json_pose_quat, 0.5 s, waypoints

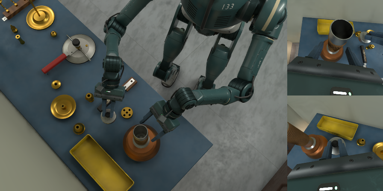R 638 -202 964, 73 19 -66, 26 -97 0, 21. L 635 -23 994, 60 -38 -71, -54 -84 0, 72. Base. Camera 839 60 2047, -29 -14 -95, -43 91 -1
{"right": {"position": [0.638, -0.202, 0.964], "rotation": [0.053, -0.902, -0.119, -0.411], "gripper": 0.021}, "left": {"position": [0.635, -0.023, 0.994], "rotation": [0.108, 0.886, -0.260, 0.368], "gripper": 0.072}, "base": [0.000, 0.000, 0.000]}

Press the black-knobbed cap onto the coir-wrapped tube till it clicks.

{"right": {"position": [0.644, -0.140, 1.070], "rotation": [0.083, -0.892, -0.183, -0.405], "gripper": 0.000}, "left": {"position": [0.589, 0.069, 0.991], "rotation": [0.086, 0.896, -0.199, 0.388]}}
